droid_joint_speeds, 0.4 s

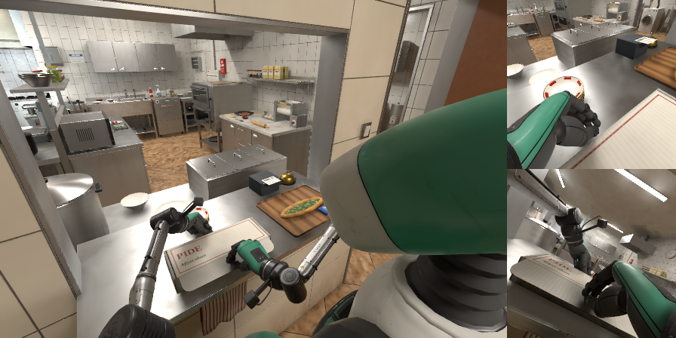R joints 73 32 -111 124 -18 -89 115, 437 7 67, 65 18 -74, 75 -4 66, 0, tips 16 43 123, 24 52 126, 6 51 125, -10 41 59, -22 41 54. L joints 60 16 -53 54 78 -54 11, 621 1 40, -22 -50 -84, -94 35 3, 0, tips 15 -44 124, 24 -52 125, 6 -52 125, -10 -41 60, -21 -40 54. Torso joints 428. Base. Camera -13 246 606, 74 -52 -42, -58 -82 0

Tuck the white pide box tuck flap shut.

[-0.12, -0.15, -0.25, -0.33, -0.59, -0.14, 0.22, 1.00, 0.006, 0.043, -0.018, -0.005, -0.018, -0.007, -0.003, -0.017, -0.010, 0.000, 0.002, -0.004, 0.001, 0.000, -0.002, 0.00, 0.00, 0.00, 0.00, 0.00, 0.00, 0.00, 1.00, 0.000, 0.000, 0.000, 0.000, 0.000, 0.000, 0.000, 0.000, 0.000, 0.000, 0.000, 0.000, -0.001, 0.000, 0.003, 0.002, 0.000, 0.000, 0.000]
